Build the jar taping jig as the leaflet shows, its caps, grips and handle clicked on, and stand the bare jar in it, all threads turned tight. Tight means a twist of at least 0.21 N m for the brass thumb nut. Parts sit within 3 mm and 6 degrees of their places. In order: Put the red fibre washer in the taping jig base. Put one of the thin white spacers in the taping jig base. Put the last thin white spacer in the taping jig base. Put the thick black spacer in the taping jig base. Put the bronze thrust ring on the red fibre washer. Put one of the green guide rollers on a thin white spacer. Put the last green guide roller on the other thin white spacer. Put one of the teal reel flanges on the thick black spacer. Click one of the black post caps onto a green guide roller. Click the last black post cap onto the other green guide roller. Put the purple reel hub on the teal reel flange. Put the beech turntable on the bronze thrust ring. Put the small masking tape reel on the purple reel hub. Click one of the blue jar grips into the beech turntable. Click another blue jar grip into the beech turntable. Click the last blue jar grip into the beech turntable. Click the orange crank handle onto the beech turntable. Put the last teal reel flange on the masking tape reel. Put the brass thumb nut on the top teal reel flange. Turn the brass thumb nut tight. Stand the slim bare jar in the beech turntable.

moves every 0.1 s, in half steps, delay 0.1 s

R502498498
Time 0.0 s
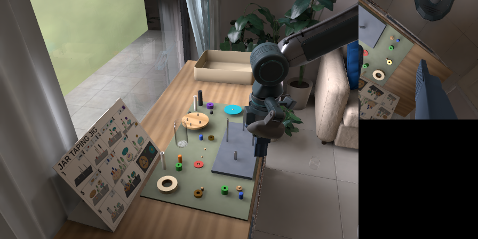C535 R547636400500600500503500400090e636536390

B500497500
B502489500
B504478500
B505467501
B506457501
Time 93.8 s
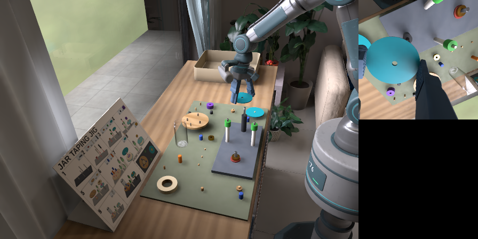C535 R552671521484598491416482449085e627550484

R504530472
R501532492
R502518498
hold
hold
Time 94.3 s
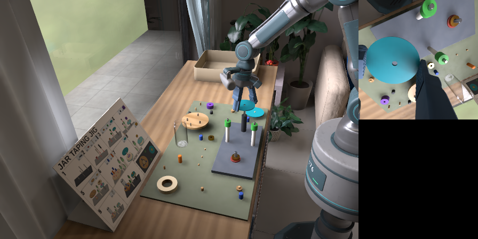C535 R552677516485598490416482449085e625551485

hold
hold
R502500498
R503504496502500498500
R503508496
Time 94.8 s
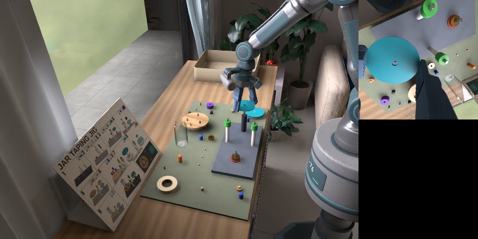C535 R552677516485598491416482448085e625551485

R502510498
R504512501
R502516498
R503518496
R503516496
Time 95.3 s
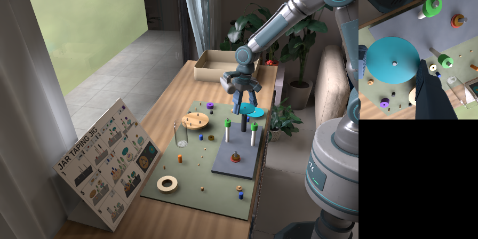C535 R552681516485599491416483448085e623552486

R502508498
hold
hold
R502512498
R502528498
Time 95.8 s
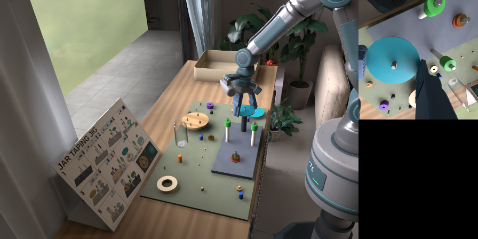C535 R552684516485599491416483448085e620553487

R502528498
R502516498
hold
R502500498500500500510
hold
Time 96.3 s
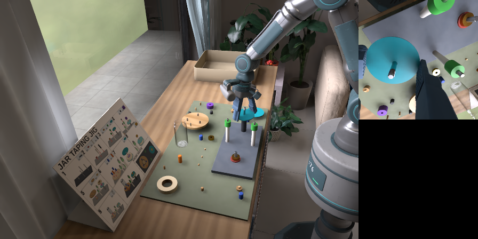C535 R552689516485599491416483448085e618555489

hold
hold
R502494498
R501476496
R499452496500500502460
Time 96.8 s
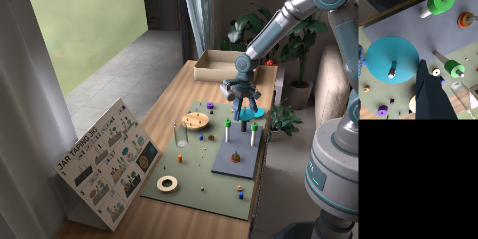C535 R552687516486599491416483448090e619554488

R501422496500500502460
R500404502500500500460
R494412515500500500460
R483440532500500500473
R471490554
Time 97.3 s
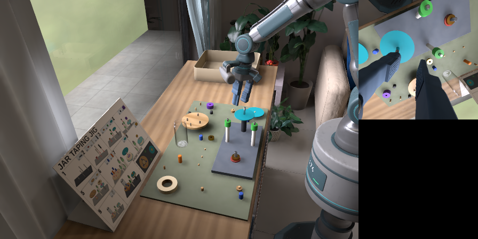C535 R551668518484598491416482449028e628550483

R465534569
R462558577
R462564577
R462566575500500502500
R462566577
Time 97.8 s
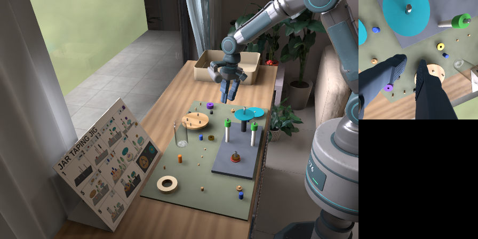C535 R540681539485598490416482449024e611561500

R462564577
R462564577502500502500
R462566577
R464564573
R471558554
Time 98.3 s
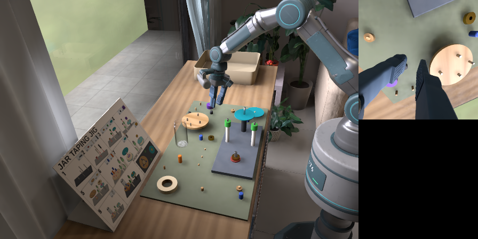C535 R529699561485598489416482448024e598580516

R483548534
R494530515
R499516504502500502500
hold
hold
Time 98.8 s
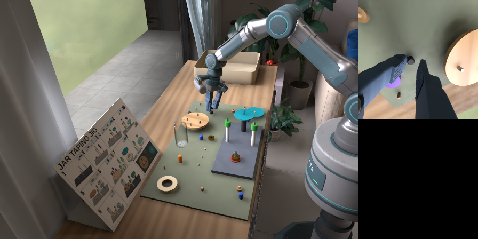C535 R527707565484598490417481448024e595587521

hold
R502510498
R502524498
R506526499
R508518501
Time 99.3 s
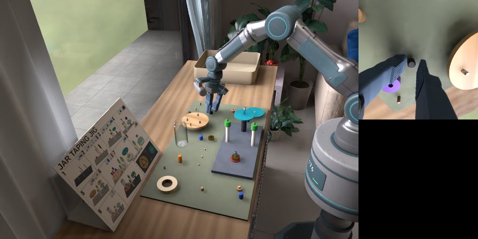C535 R527712565484598490416481448024e594589522

hold
hold
R502496498502500502484
hold
R502496498500500500500
